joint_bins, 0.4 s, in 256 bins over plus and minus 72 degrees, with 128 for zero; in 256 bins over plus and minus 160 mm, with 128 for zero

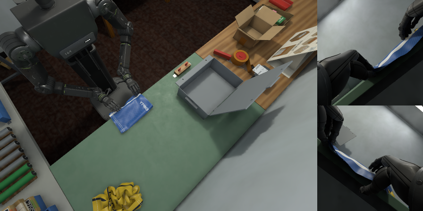R joints -11 19 -49 87 -122 -52 131, 387 -45 -1, 87 16 -47, 46 8 88, 55, tips 13 5 105, 18 73 105, 3 73 105, -11 74 102, -23 76 91. L joints -14 28 -47 97 -112 -47 128, 389 100 8, 83 -15 -54, -53 9 -84, 0, tips 12 -32 106, 16 -42 105, 3 -42 106, -11 -38 102, -23 -40 92. Torso joints 780. Base. Camera 821 -70 951, -26 23 -94, 67 74 -1

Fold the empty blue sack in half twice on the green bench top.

132 124 130 129 131 134 123 176 128 128 128 128 128 128 128 128 128 128 128 128 128 128 128 128 128 128 128 128 128 128 0 128 128 128 128 128 128 128 128 128 128 128 128 128 128 128 128 128 128 128
